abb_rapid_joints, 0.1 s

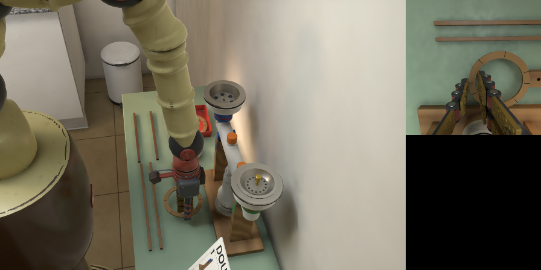R joints 5 23 51 97 -1 9 -6, 448 -38 57, -1 0 -100, -3 100 0, 17. Torso joints 419. Camera 351 -675 1011, 15 69 -71, 98 -19 2
MoveAbsJ [5.1,22.6,51.4,97.2,-0.9,8.8,-6.1], vmax, fine, tool0;
g_MoveTo 16.6;
Set_torso [419.4];

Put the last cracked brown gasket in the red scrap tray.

MoveAbsJ [-1.5,20.7,50.9,99.1,-0.8,9.4,-4.6], vmax, fine, tool0;
g_MoveTo 0.0;
